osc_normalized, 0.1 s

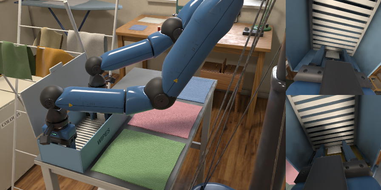R 541 148 33, 0 0 -100, 100 2 0, 56. L 537 398 32, -1 0 -100, -100 -2 1, 56. Base. Camera -4 1001 679, 34 -81 -48, -92 -38 -1

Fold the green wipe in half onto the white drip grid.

[0.002, 0.001, 0.027, 0.000, 0.000, 0.000, -0.20, 0.003, -0.004, 0.034, 0.000, 0.000, 0.000, -0.20, 0.000, 0.000, 0.000]
